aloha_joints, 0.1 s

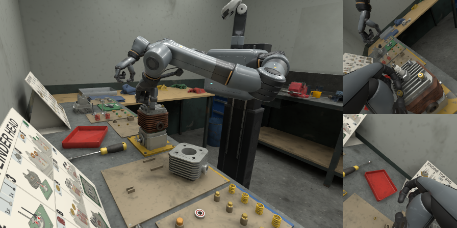R joints 59 108 -55 133 75 -58 58, 529 -326 236, 0 0 -100, 100 -10 0, 9, tips 17 28 107, 26 64 109, 6 43 74, -13 40 67. L joints 69 37 -48 86 100 -79 -42, 582 -18 176, 1 0 -100, 17 99 0, 7, tips 18 -30 108, 25 -63 109, 6 -44 75, -13 -40 67. Torso joints 670. Base. Camera 976 585 379, -62 -73 -29, -77 64 4
[1.208, 0.639, -0.842, 1.499, 1.745, -1.373, -0.739, 0.08, 0.018, -0.030, 0.108, 0.025, -0.063, 0.109, 0.006, -0.044, 0.075, -0.013, -0.040, 0.067, 1.022, 1.892, -0.960, 2.315, 1.306, -1.007, 1.012, 0.09, 0.017, 0.028, 0.107, 0.026, 0.064, 0.109, 0.006, 0.043, 0.074, -0.013, 0.040, 0.067, 0.670, 0.000, 0.000, 0.000]

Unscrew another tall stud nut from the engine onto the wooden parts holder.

[1.207, 0.640, -0.842, 1.501, 1.744, -1.373, -0.736, 0.04, 0.018, -0.034, 0.108, 0.025, -0.059, 0.109, 0.006, -0.044, 0.075, -0.013, -0.040, 0.066, 1.022, 1.893, -0.960, 2.316, 1.306, -1.007, 1.012, 0.09, 0.018, 0.027, 0.107, 0.026, 0.064, 0.109, 0.006, 0.043, 0.074, -0.013, 0.040, 0.066, 0.670, 0.000, 0.000, -0.001]
